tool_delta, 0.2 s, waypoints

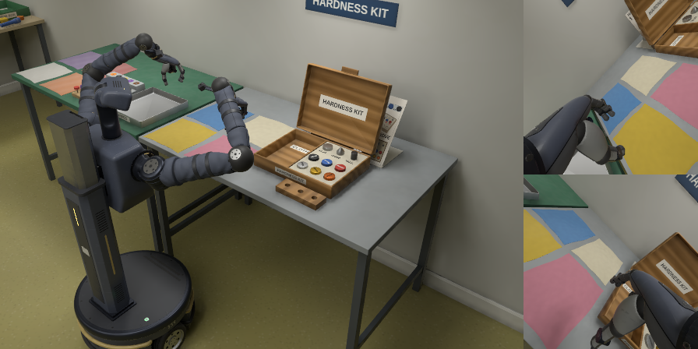R -124 913 1800, 0 100 0, 47 0 88, 96, tips 15 -12 123, 23 104 125, 6 106 125, -10 40 66, -21 39 60. L -408 843 2071, 0 100 0, -82 1 -58, 56, tips 15 -11 125, 24 -82 126, 6 -82 126, -10 -40 66, -21 -39 59. Base. Camera 1123, -1 55 84, 100 1 0

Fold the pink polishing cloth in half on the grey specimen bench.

R498506534499501499467t500520501i501477501m500479500r500500500l500500500 L537489543500500500482t500486499i500509500m500509499r500500498l500500499 B500500500
